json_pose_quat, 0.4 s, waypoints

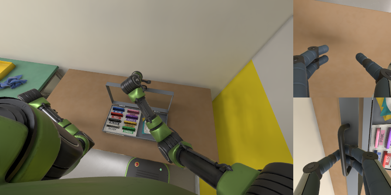R 585 161 1139, 36 0 -93, -93 -1 -36, 0, tips 0 -5 144, 12 4 147, -12 4 146. L 296 712 1052, 0 0 -100, -5 100 0, 54, tips 0 36 145, 12 -35 147, -12 -35 146. Base. Camera 102 18 1784, 52 10 -85, 19 -98 0
{"right": {"position": [0.585, 0.161, 1.139], "rotation": [0.127, -0.698, 0.693, -0.129], "gripper": 0.000, "thumb": [0.000, -0.005, 0.144], "index": [0.012, 0.004, 0.147], "middle": [-0.012, 0.004, 0.146]}, "left": {"position": [0.296, 0.712, 1.052], "rotation": [0.002, 0.027, -1.000, 0.002], "gripper": 0.054, "thumb": [0.000, 0.036, 0.145], "index": [0.012, -0.035, 0.147], "middle": [-0.012, -0.035, 0.146]}, "base": [0.000, 0.000, 0.000]}

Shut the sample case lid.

{"right": {"position": [0.573, 0.161, 1.145], "rotation": [0.131, -0.698, 0.691, -0.132], "thumb": [0.000, 0.000, 0.142], "index": [0.012, -0.003, 0.143], "middle": [-0.012, -0.002, 0.143]}, "left": {"gripper": 0.055, "thumb": [0.000, 0.037, 0.145]}}
